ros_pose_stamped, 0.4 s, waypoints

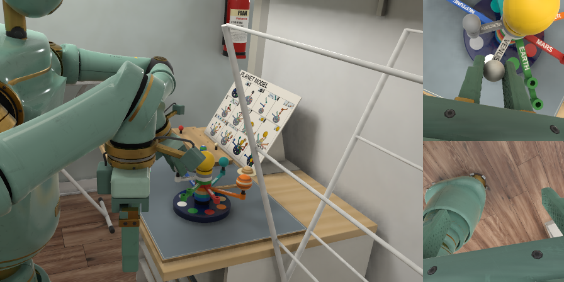R 338 -367 245, 0 0 -100, 0 -100 0, 110. L 443 92 136, 42 26 -87, 51 -86 0, 23. Base. Camera 353 -890 601, 16 92 -36, 99 -15 7
right_pose: {position: {x: 0.3376, y: -0.3668, z: 0.2448}, orientation: {x: -1.000, y: 0.000, z: -0.001, w: 0.000}}
right_gripper: {position: 0.1100}
left_pose: {position: {x: 0.4431, y: 0.0920, z: 0.1365}, orientation: {x: -0.932, y: -0.257, z: -0.245, w: 0.070}}
left_gripper: {position: 0.0228}
base: {forward: 0.0000, left: 0.0000, turn_left: 0.000}

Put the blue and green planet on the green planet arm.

right_pose: {position: {x: 0.3378, y: -0.3669, z: 0.2448}, orientation: {x: -1.000, y: 0.000, z: -0.001, w: 0.000}}
left_pose: {position: {x: 0.4424, y: 0.0920, z: 0.1478}, orientation: {x: -0.932, y: -0.257, z: -0.245, w: 0.069}}
left_gripper: {position: 0.0355}
base: {forward: 0.0001, left: -0.0001, turn_left: 0.000}
